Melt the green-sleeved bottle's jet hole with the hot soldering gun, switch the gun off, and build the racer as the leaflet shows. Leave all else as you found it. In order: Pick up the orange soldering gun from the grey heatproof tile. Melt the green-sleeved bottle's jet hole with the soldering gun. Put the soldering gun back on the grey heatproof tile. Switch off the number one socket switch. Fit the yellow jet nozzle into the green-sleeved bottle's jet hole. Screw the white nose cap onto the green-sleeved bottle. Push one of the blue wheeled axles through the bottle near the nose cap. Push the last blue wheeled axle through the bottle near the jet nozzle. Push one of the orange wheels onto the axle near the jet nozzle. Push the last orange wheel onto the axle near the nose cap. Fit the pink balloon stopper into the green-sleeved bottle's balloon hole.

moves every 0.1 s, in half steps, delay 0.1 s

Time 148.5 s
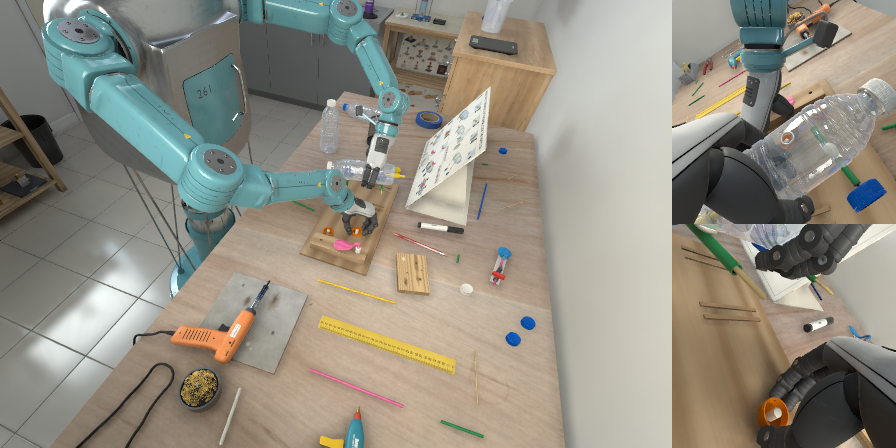C546 R527674414500600500597500523024t515526624i524566625m506565625e452595366 L532652445486598513511489599022t520472623i521434625m504437624e510570515

Rm500495499
Rt501510498
Ri499494499
R500496500
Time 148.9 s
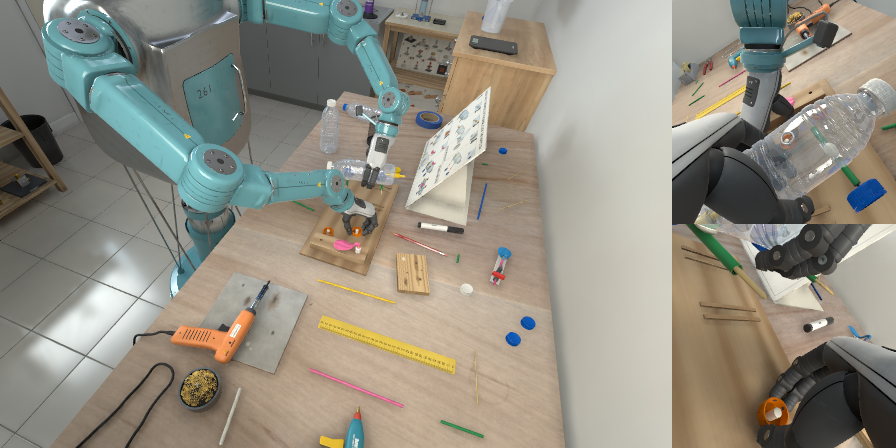C546 R527674414500600500597500523024t515527624i524566625m506565625e452595366 L532652445486598513511489599022t520472623i521434625m504437624e510570515

R500492500
R500482500
R501470501500498500500
R503456500 L500502500
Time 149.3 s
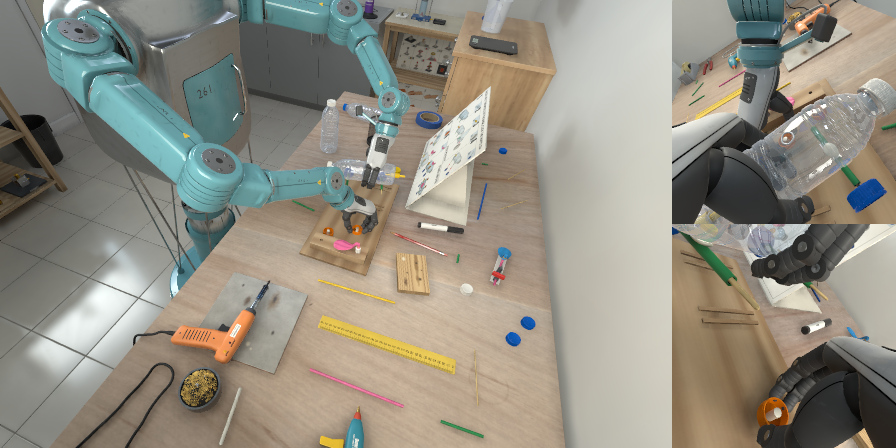C546 R527671414500600500597500523024t515527624i524566625m506565626e452594365 L532652445486598513511489599022t520472623i521434625m504437624e510570515

R503446497e505466480 L501506499
R507444498506502500500e505466480 L501522496
R515446495510506501500e505472486 L500544492497500500500
R525452493514510502500e502478491 L498560490494500500500
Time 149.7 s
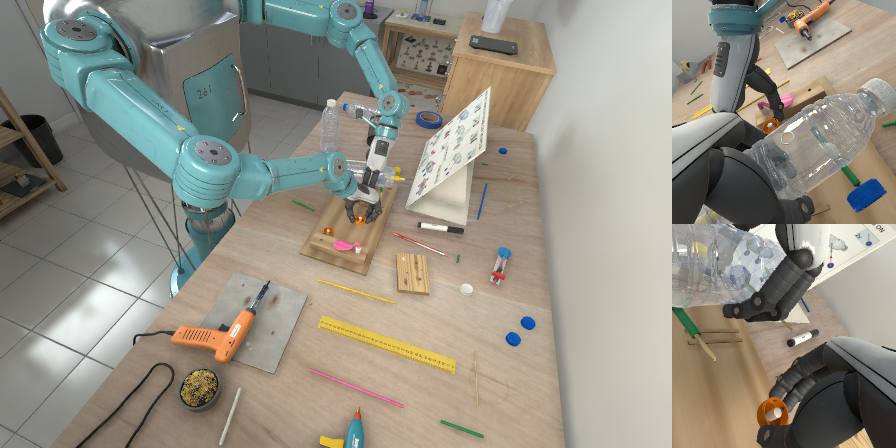C546 R528660414500600502597499522024t515527624i524566625m506565626e453588362 L532655444486598512511489599022t520472623i521434625m504437624e510571514

R532460492520512502500e503484497 L498568490492500500500
R536464490523514502500 L500558494486500501500
R536466487523516502500 L500540500482500502500
R536466490523514502500 L502520510476498502500
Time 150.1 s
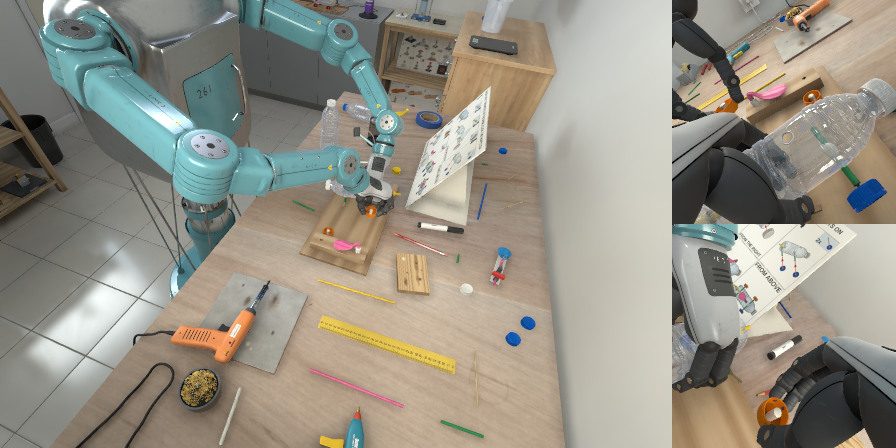C546 R535652412499599517599499513024t515527624i524566625m506565626e453585361 L532668442485599504511497599022t520472623i521434625m504437624e507583511

R534468493521514503500 L501506514470498503500
R530472500523514502500 L501496517468500503500
R520480508521516501500 L502494518463500504500
R511490518521516501500 L504494517462500506500
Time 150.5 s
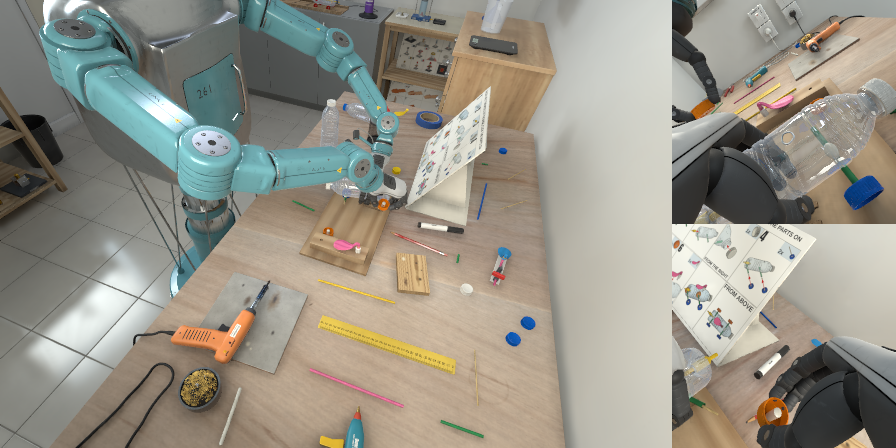C546 R541645412500594533600499502024t515527624i524566625m506565626e454584362 L532669444483597483510519598022t520472623i521434625m504437624e504591519

R504494531523514502500 L502494518463500504500
R499498537523514502500 L502494518463500504500
R497498538523514502500 L502496518462500506500
R497500538521514503500 L501496517463500504500
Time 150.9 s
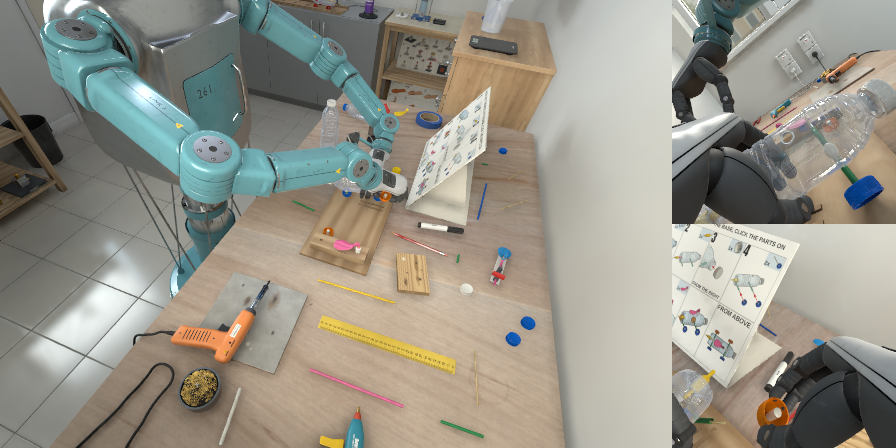C546 R542644418503589546600501492024t515527624i524566625m506565626e454587363 L532667447480590461509542590022t520472623i521434625m504437624e499599524

R499502537521514503500e500514508 L501498514470500503500
R499508537518512501500 L502498510480500501500
R500520538513508501500 L500502506490500502500
R501524534508504500500 L500500503496500502500
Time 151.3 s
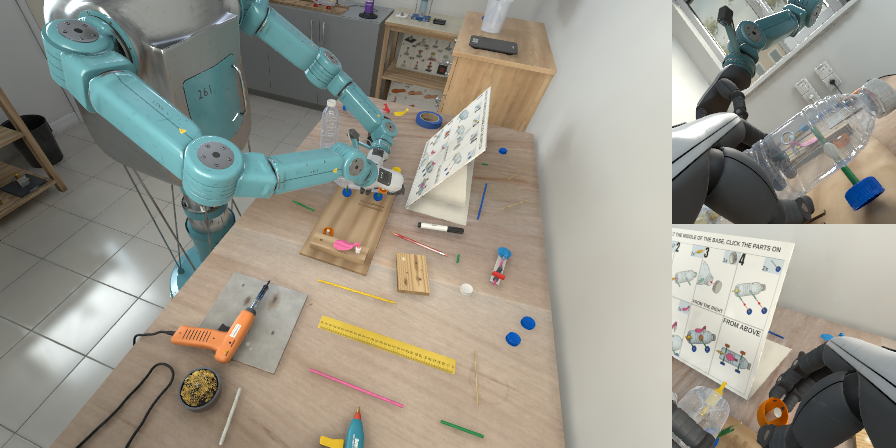C546 R542644428507580559598505482024t515527624i524566625m506565626e454590365 L533666449479578441508561579022t520472623i521434625m504437624e496605522

R501524525
R501518514
hold
hold
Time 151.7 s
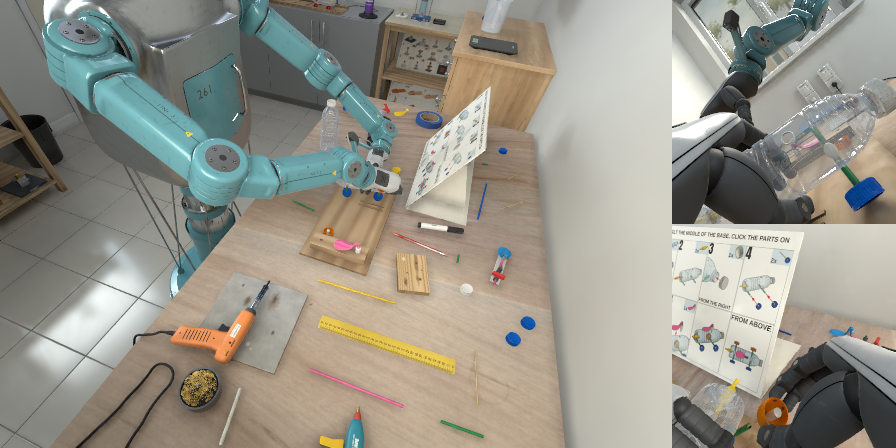C546 R542648432507579561598505482024t515527624i524566625m506565626e454594369 L533666450478577441508562578022t520472623i521434625m504437624e496606521

R501500499
Rt500510498m500495498
hold
R501500501
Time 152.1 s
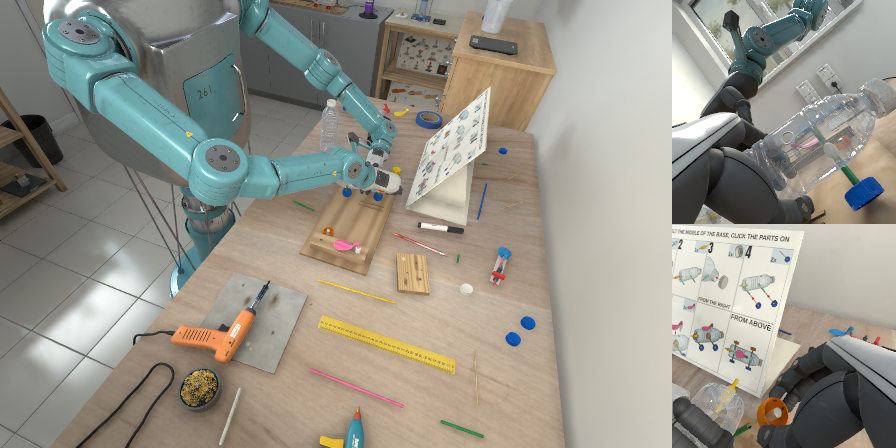C546 R542649432507579561598505482024t515527624i524566625m506565626e454594370 L533666450478578441508562578022t520472623i521434625m504437624e496606521

R502502504499500501500
R502504507
R502508510
R500510511
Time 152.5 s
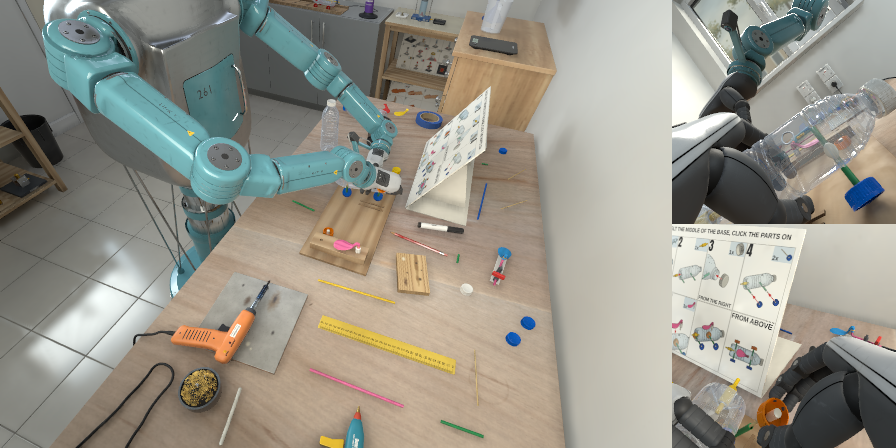C546 R543649433507579561598506481024t515526624i524565625m506565625e455594371 L533666450478578441508562578022t520472623i521434625m504437624e496606521

R500510508
R502510507
R500510508
R500508508
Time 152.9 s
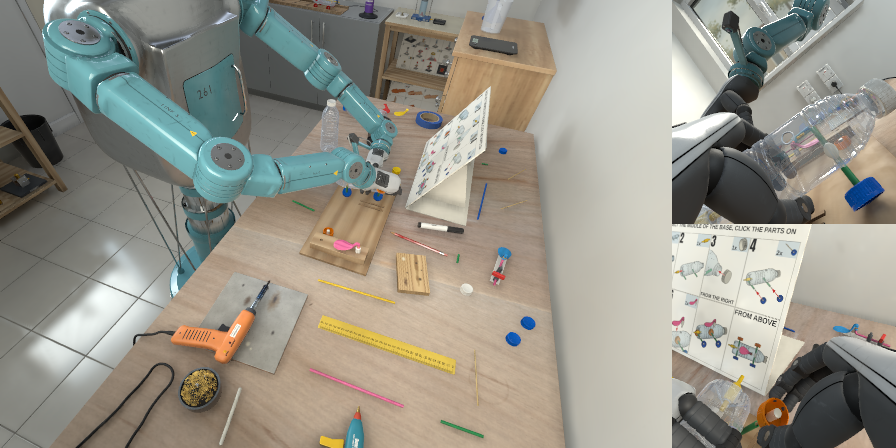C546 R543651435507579561598506481024t515526624i524565625m506565625e455595373 L533666450478578441508562578022t520472623i521434625m504437624e496606521

R502506504
hold
hold
R499500501
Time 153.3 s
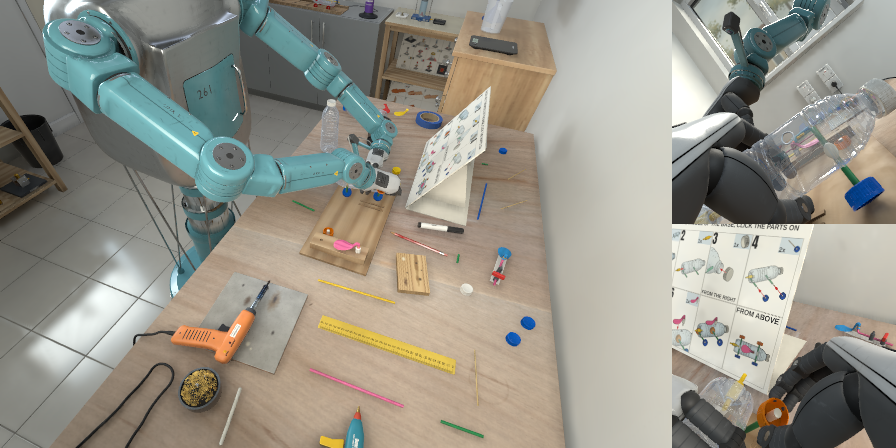C546 R543653436507579561598506481024t515526624i524565625m506565625e456596374 L533666450478578441508562578022t520472623i521434625m504437624e496606521

hold
hold
hold
Rt501518495i499491497m500492496 Lt502484496i499515496m500503499
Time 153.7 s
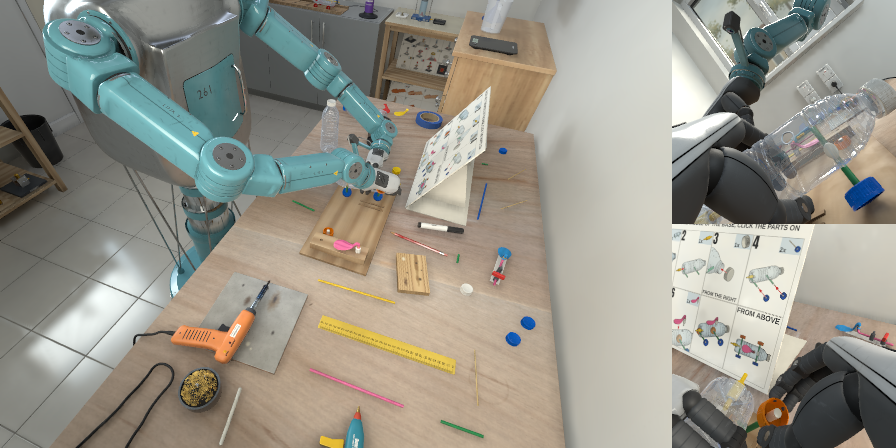C546 R543653436507579561598506482024t515526624i524565625m506565625e455596374 L533666450478578441508562578022t520472623i521434625m504437624e496606521

R500502500t503527490i498486495m500487494 Lt503476492i499520493m500506498
R500504503t503529489 Li499520493
R502510507t503530489i498485495m499486494
R502512510
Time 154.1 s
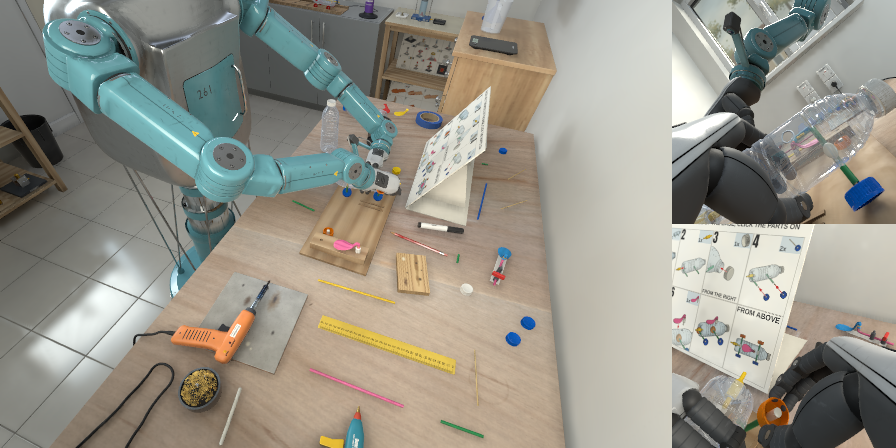C546 R543653437507579561598506481022t515527624i524565625m507564625e455596374 L533666450478578441508562578016t521470622i521436624m504441623e496606521

R500514511
R500516511499500501500
R499518510
R499518510
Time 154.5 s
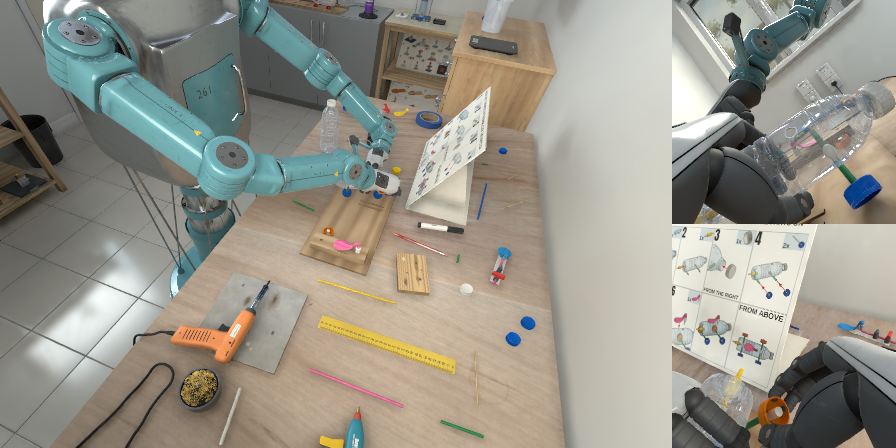C546 R544654438507579561598506481021t514528624i524565625m506564625e456597377 L533666450479578441508561579015t522469622i520436624m504442622e496606521

R498518509
hold
R496516507
hold
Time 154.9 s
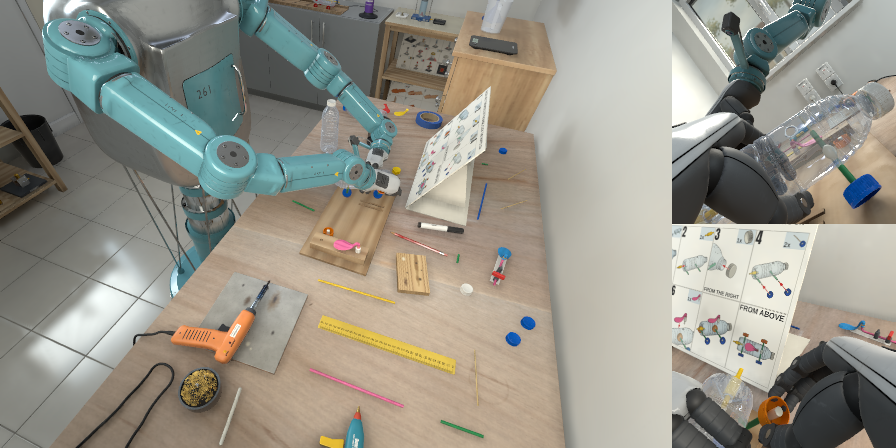C546 R544655439507579561598505481021t514528624i525565625m506564625e456597377 L533666450479578441508561579014t523469622i520436623m504442622e496606521

Lt500479493m500499500
R496512504 Lm500501500
R494508500
R495500493
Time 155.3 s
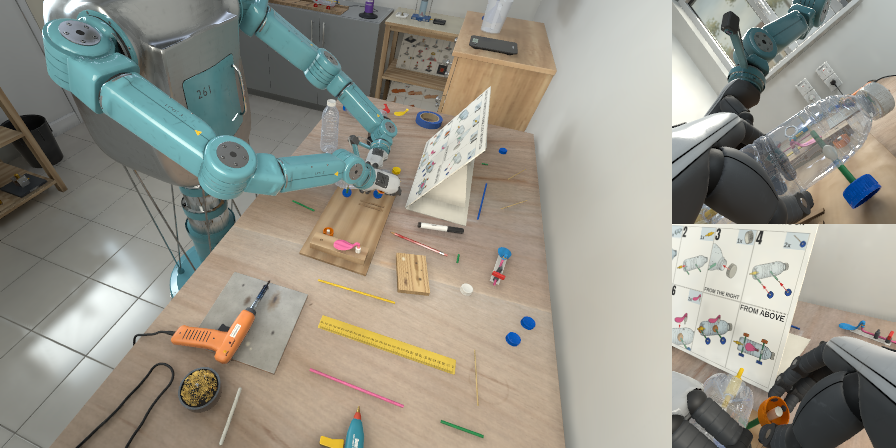C546 R544655439507579561598506481021t514528624i525565625m506564625e456597377 L533666450479578442508561579014t522469622i520437623m504442622e496606521

R497492489
R498490487t504529489i497484495
R500490489
R498492496
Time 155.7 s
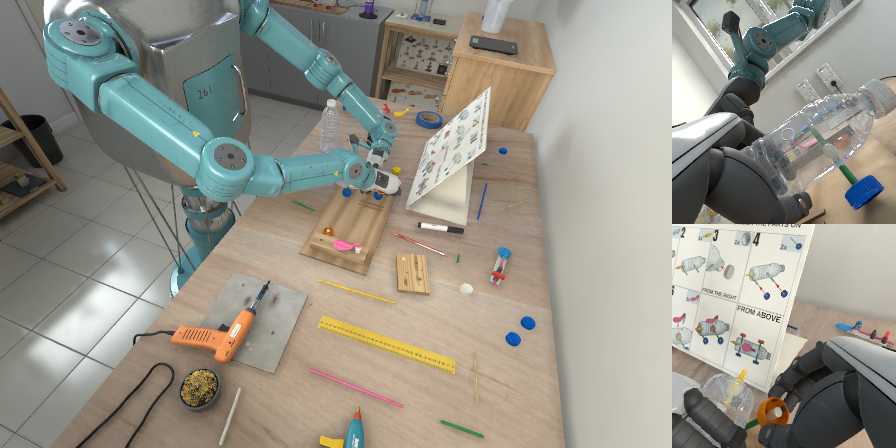C546 R543653437507579560598506481022t514528624i524565625m506564625e456597375 L533666450478578441508562578014t521468622i521437623m504442623e496606521

R499496499
hold
hold
hold
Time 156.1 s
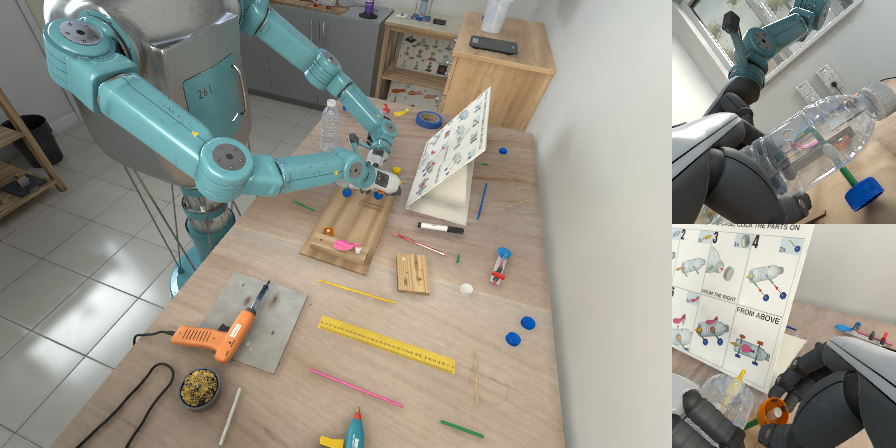C546 R543652436507579560598506481022t515528624i524565625m506564625e455596374 L533666450478578441508562578015t520469622i521436623m504442623e496606521

R500498497
R500496497
R501496496e503490494
R501494496
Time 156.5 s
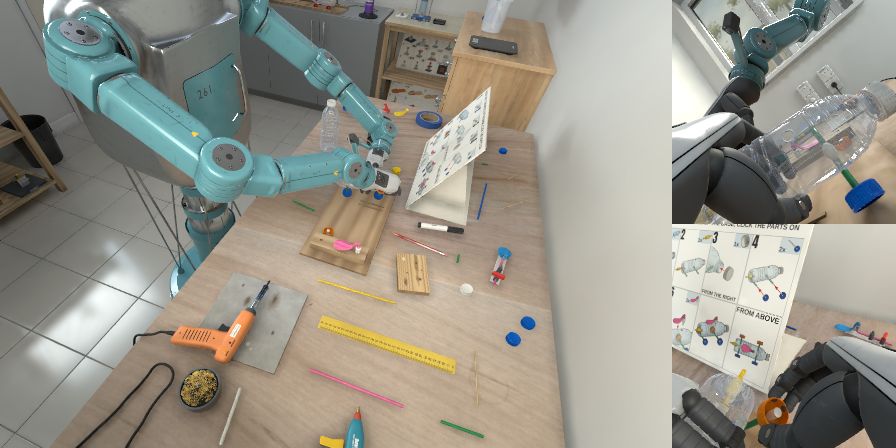C546 R543652436507579560598506481022t515528624i524565625m506564625e455596374 L533666449478577441508562578017t520470622i521435624m504441623e496606521

hold
hold
hold
hold
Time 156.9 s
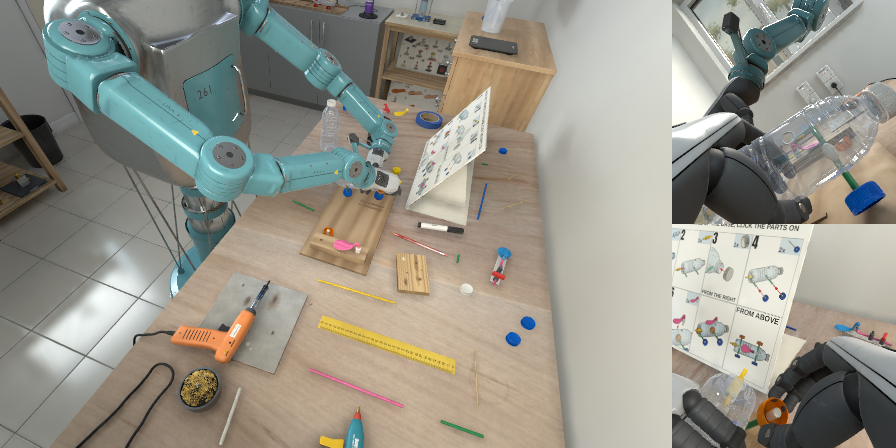C546 R543652436506579560598506481022t515528624i524565625m506564625e456595373 L533666449478577440508562578019t519471622i521434624m504440623e496606521

R500498497t503521493i498488496m500490496 Lt505478494i499519495m500503498
R501500499t501506499i499497499m500497499 Lt505482495i499517496m500502499
R501502501t500499500i500501500m500501500 Lt506484496i499515497m500500499
R501504501t500499500i500501500m500501500 Lt505485497i500514497m500499500
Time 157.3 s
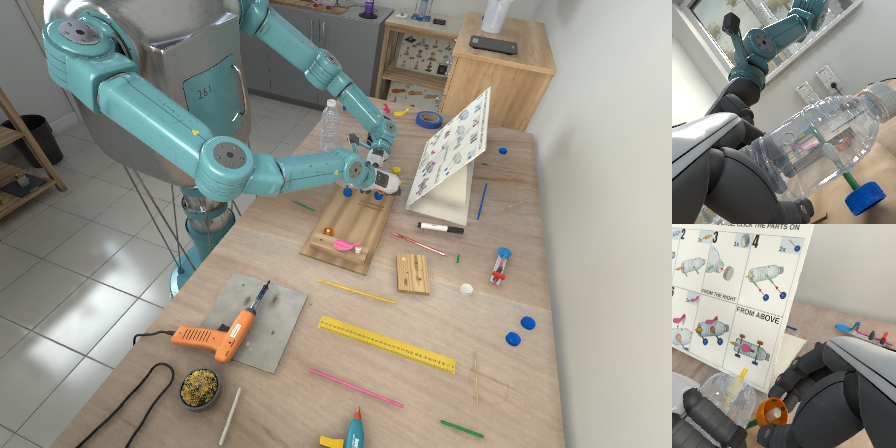C546 R543653436507579560598506481024t515526625i524565625m506564625e456596374 L533666449478577441509562578022t519474623i521433624m504441623e496606521

R501502501t500499500i500502500m500502500 Lt504486497m500498500
Rt500498500i500502500m500502500 Lt502486498i500513498m500498501
R499494499t500495500i500506500m500507500 Lt500486498
R498488493t500493500i500507500m500507500
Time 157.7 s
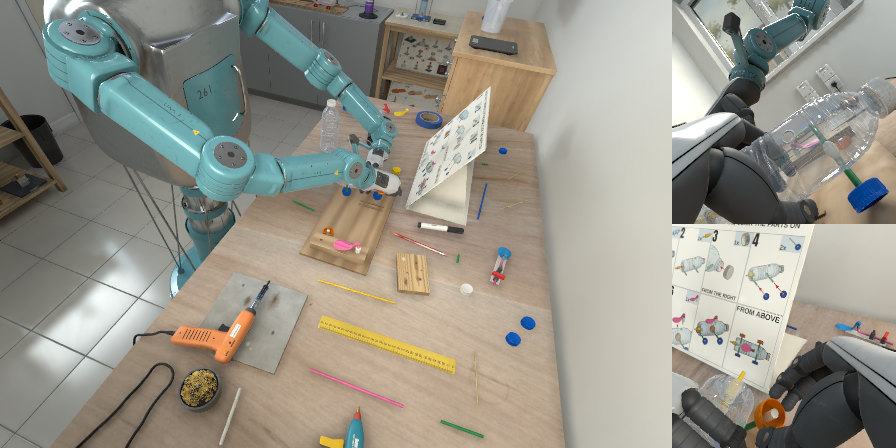C546 R543653437507580560598506481028t515524625i524568626m506567625e456596374 L533666450478578441508562578026t522477624i522432625m504439623e496606521

R498478482t500495500m500506500 Li499513497
R497468473t500498500 Lt500485497
R498468476
R496476483i499500500
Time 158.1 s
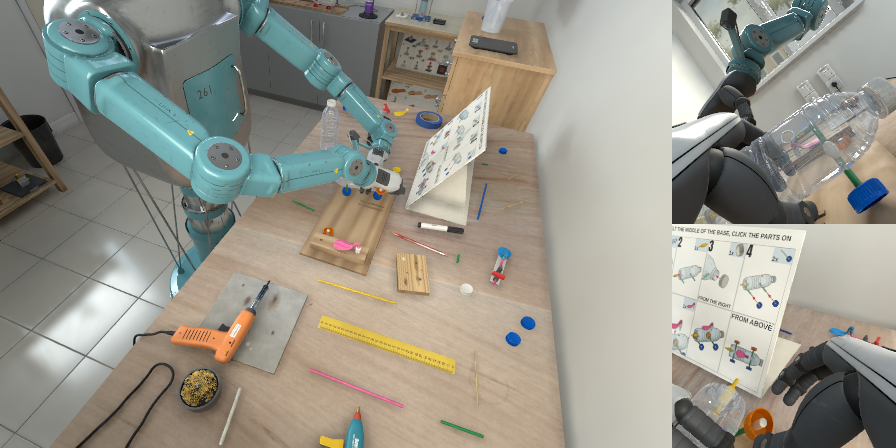C546 R543648432507580560598506481040t515519625i524574626m506574625e455594370 L533666450478578441508562578027t521477624i522431625m504438623e496606521

R498488490 Lt501486498
R500496497
Li499512498
hold
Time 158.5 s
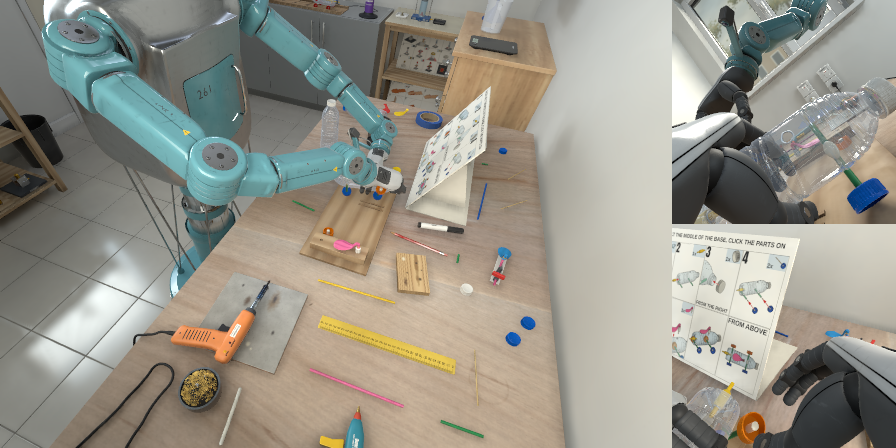C546 R542645431507580560598506481040t515519625i524574626m506574625e454592368 L533666450478578441508562578028t521478624i522431625m504438623e496606521

hold
hold
R491498492494498500500t500498500i500502500m500502500
R478494485489498500500i500503500m500503500
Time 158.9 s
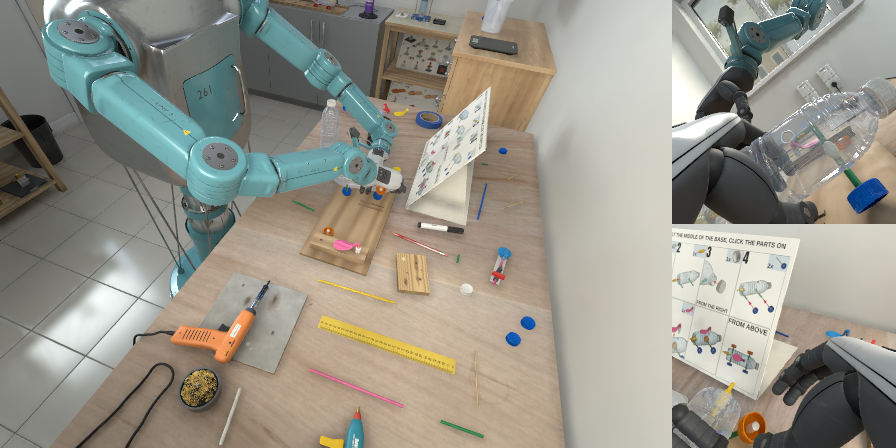C546 R542645431506580560598506482040t515519625i523574626m506574625e454592368 L533666450478578441508562578028t521478624i522431625m504438623e496606521

R461490472479498502500t500498500
R446488464470496503500
R437488459466494504500e480468454
R432494459463494504500e480468457
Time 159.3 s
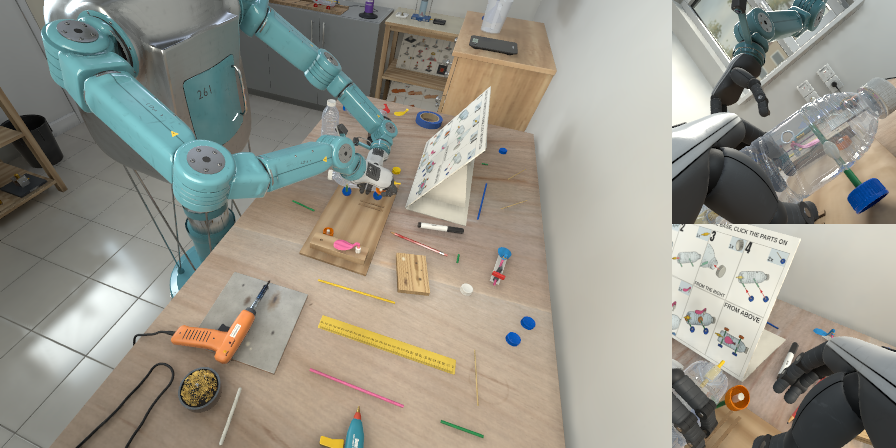C546 R533643424505589546598504483045t515517625i524577626m506577625e451590361 L533666450478578441508562578028t521478624i522431625m504438623e496606521

R428508461462494503500e480478465
R428524463462492503500
R428534466463492504500
R431544469465494503500
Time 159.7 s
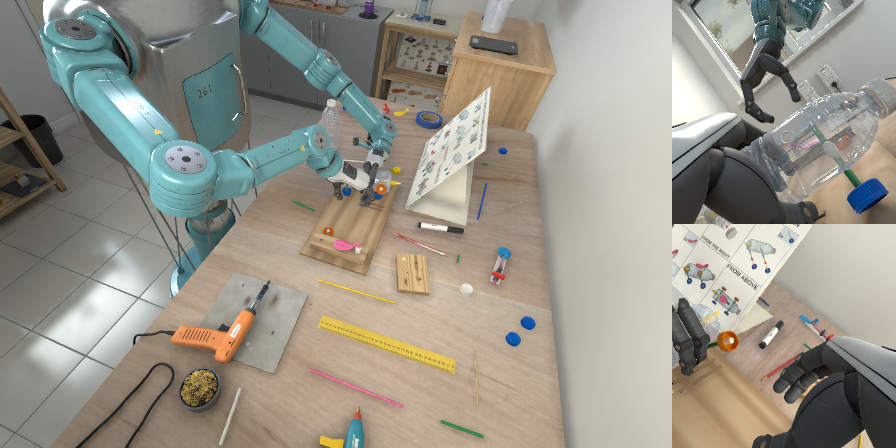C546 R520645416502597523599501486045t515517625i524577626m506577625e447585353 L533666450478577441508562578028t521478624i522431625m504438623e495606520

R442556474472494501500
R457562482479494502500
R477554490487498502500e497518506
R491540498
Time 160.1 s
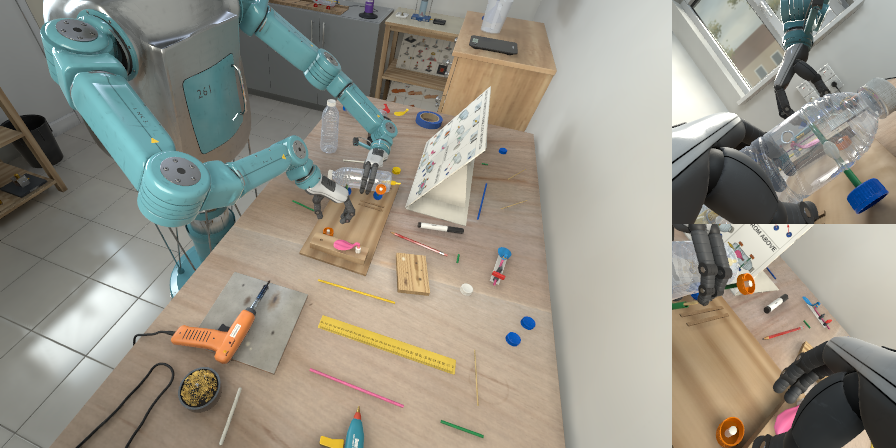C546 R507658409500600501600500491045t515517625i524577626m506577625e443589351 L533666450478578441508562578028t521478624i522431625m504438623e495606520

R499520499
hold
R500502500
hold
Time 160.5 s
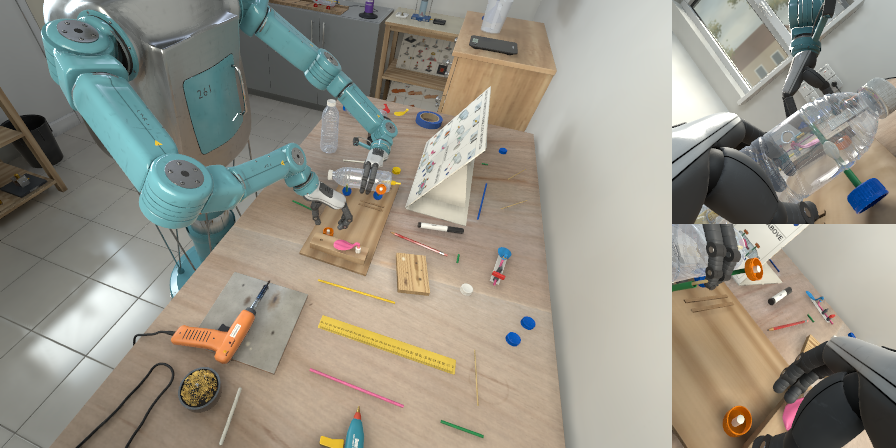C546 R506662408500600500600500490045t515517625i524577626m506577625e443591352 L533666450478578441508562578028t521478624i522431625m504438623e496606521

hold
hold
R500510506
R500520511
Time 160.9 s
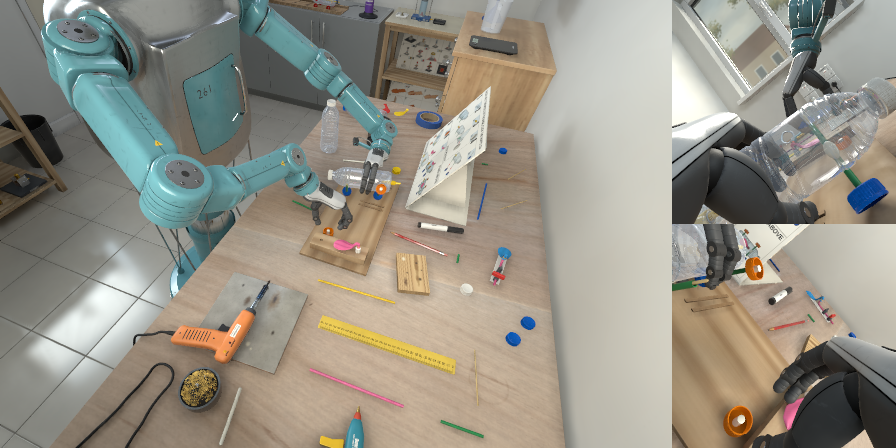C546 R506662409500600500600500490045t515517625i524577626m506577625e443591352 L533666450478578441508562578028t521478624i522431625m504438623e496606521

R502530515
R502536515
R500534511
R500526506
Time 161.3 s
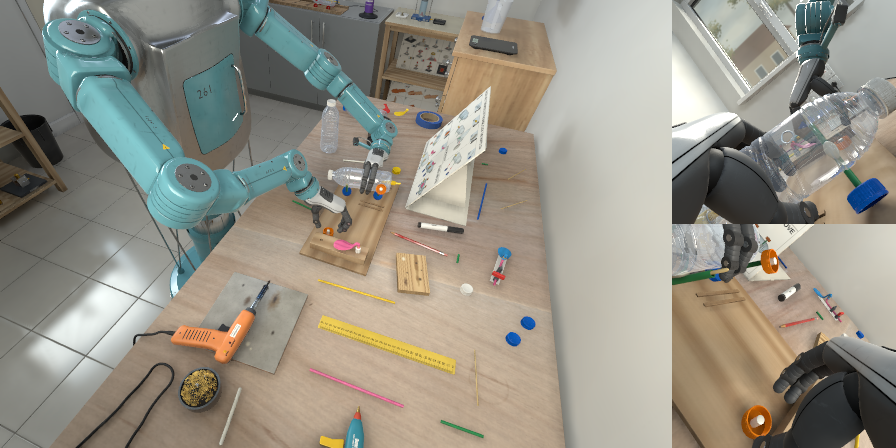C546 R506668411500600500600500490045t515517625i524577626m506577625e444595355 L533666450478578441508562578028t521478624i522431625m504438623e496606521

R501522501
R500520500
R500514500
R500508500
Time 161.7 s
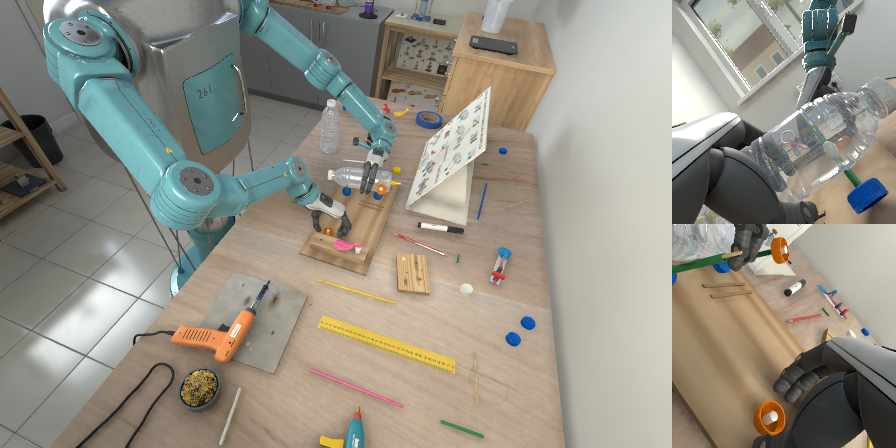C546 R506673412500600500600500490045t515517625i524577626m506577625e443598357 L533666450478578441508562578028t521478624i522431625m504438623e496606521

R500504500
R500502500
hold
hold
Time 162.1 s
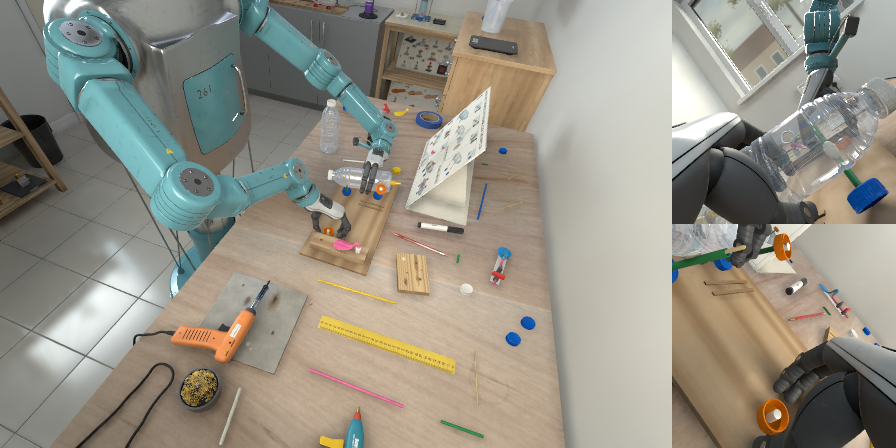C546 R506674412500600500600500490045t515517625i524577626m506577625e443599358 L533666450478578441508562578028t521478624i522431625m504438623e496606521

Rt500506500i500495500m500495500
hold
Rt500506500i500495500m500495500
Rt500505500i500495500m500495500
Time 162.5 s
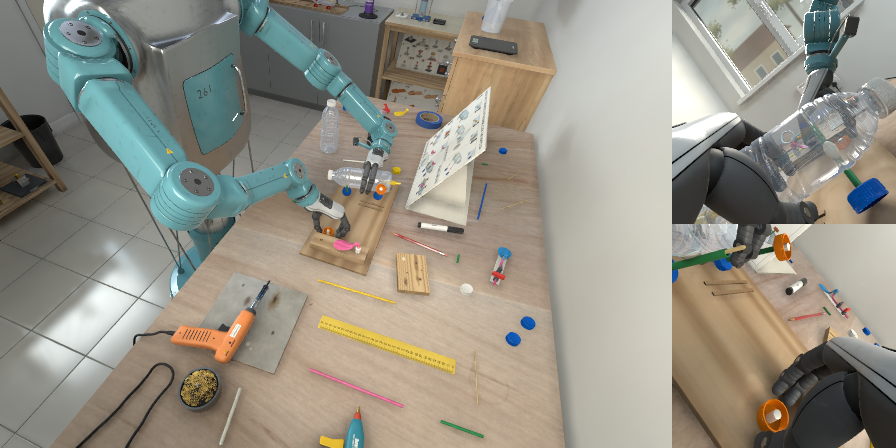C546 R506674412500600500600500490036t515522625i523573626m506573625e443599358 L533666450478578441508562578028t521478624i522431625m504438623e496606521

Rt500505500i500495500m500495500
Rt500504500i500495500m500495500
Rt500505500i500495500m500495500
Rt500501500i500494500m500495500
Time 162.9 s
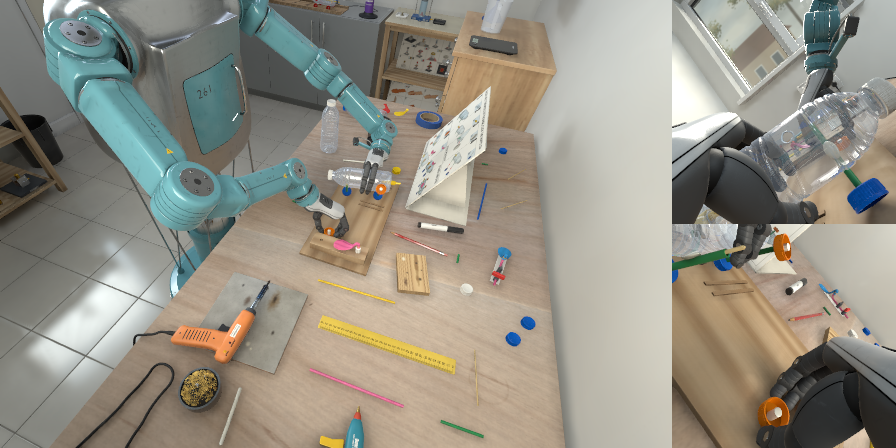C546 R506674412500600500600500490027t515526625i524568626m506568625e443599358 L533666450478578441508562578028t521478624i522431625m504438623e496606521

Rt500503499i500499499m500499499
Rt501507498i500498499m500499499
Rt501513497i499497499m500498499
Rm500496499
